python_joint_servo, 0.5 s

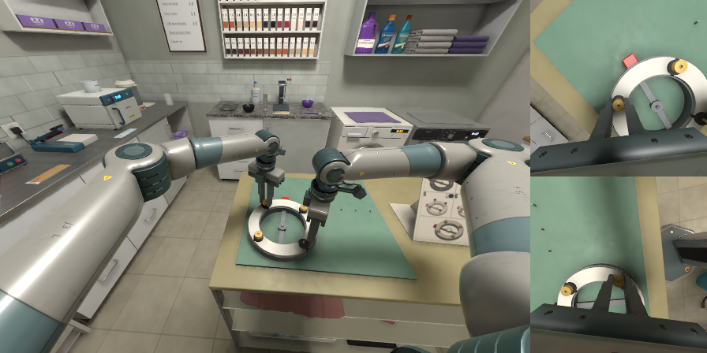R joints 93 57 -95 135 -90 87 -154, 439 -262 927, 0 0 -100, -79 61 0, 24. L joints 93 -8 -99 64 -83 82 -158, 636 -159 907, 0 0 -100, -76 -65 0, 24. Torso joints 676. Base. Camera 141 -25 1416, 78 -20 -60, -26 -97 0
right.servo_j([1.631, 0.996, -1.654, 2.351, -1.573, 1.525, -2.696])
right.gripper.move(0.024)
left.servo_j([1.625, -0.138, -1.734, 1.109, -1.449, 1.440, -2.765])
left.gripper.move(0.024)
torso.move(0.676)
base.move(0.000, 0.000, 0.000)

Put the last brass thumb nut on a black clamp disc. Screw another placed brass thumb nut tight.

right.servo_j([1.615, 0.922, -1.646, 2.368, -1.582, 1.527, -2.875])
right.gripper.move(0.000)
left.servo_j([1.625, -0.140, -1.735, 1.109, -1.449, 1.440, -2.761])
left.gripper.move(0.014)
